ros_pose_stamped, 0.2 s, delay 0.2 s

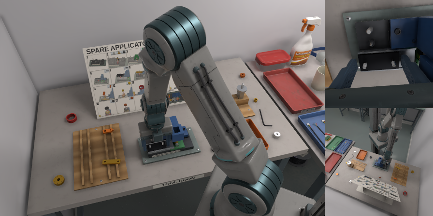R 399 -156 855, 1 -1 -100, -77 -64 0, 77. Base. Camera 102 371 1677, 31 -62 -72, -90 -43 -2
pose: {position: {x: 0.3995, y: -0.1565, z: 0.8552}, orientation: {x: 0.905, y: -0.426, z: 0.006, w: 0.001}}
gripper: {position: 0.0769}
base: {forward: 0.0000, left: 0.0000, turn_left: 0.000}

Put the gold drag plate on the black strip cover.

pose: {position: {x: 0.3921, y: -0.1090, z: 0.8989}, orientation: {x: 0.953, y: -0.303, z: 0.007, w: 0.000}}
gripper: {position: 0.0649}
base: {forward: 0.0001, left: 0.0000, turn_left: 0.000}
